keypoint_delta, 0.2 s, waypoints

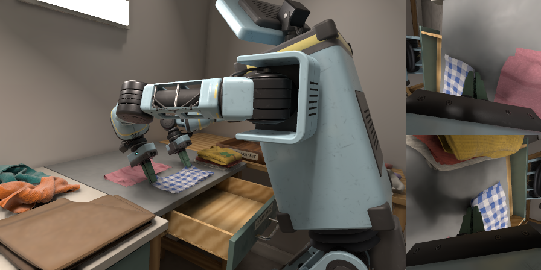R -44 354 1098, 47 81 -34, 66 -58 -48, 2. L -159 352 894, 47 82 -33, -67 57 47, 3. Base. Camera 1192, 1 19 98, 100 -7 0

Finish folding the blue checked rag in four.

R500500500497502502503497498 L499500500499503502505498497
